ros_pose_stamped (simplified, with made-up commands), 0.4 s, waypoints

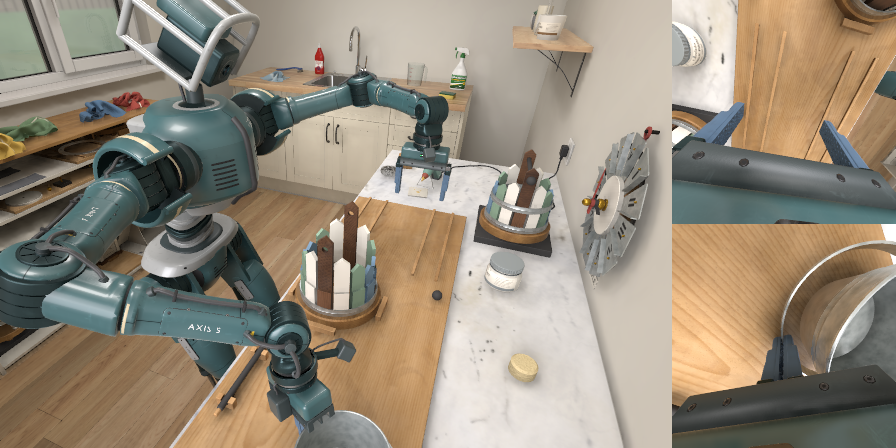R 481 -399 892, 18 -11 -98, 85 -49 21, 2. L 525 203 1057, 0 0 -100, -100 0 0, 104. Base. Camera 637 -705 1501, -30 80 -53, 93 36 2
right_pose: {position: {x: 0.4808, y: -0.3988, z: 0.8924}, orientation: {x: 0.861, y: 0.498, z: 0.052, w: 0.091}}
right_gripper: {position: 0.0021}
left_pose: {position: {x: 0.5254, y: 0.2026, z: 1.0566}, orientation: {x: 0.708, y: -0.706, z: 0.001, w: 0.000}}
left_gripper: {position: 0.1039}
base: {forward: 0.0000, left: 0.0000, turn_left: 0.000}

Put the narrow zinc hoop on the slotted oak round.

right_pose: {position: {x: 0.4791, y: -0.3985, z: 0.9115}, orientation: {x: 0.861, y: 0.498, z: 0.053, w: 0.092}}
right_gripper: {position: 0.0000}
base: {forward: -0.0001, left: 0.0000, turn_left: 0.000}
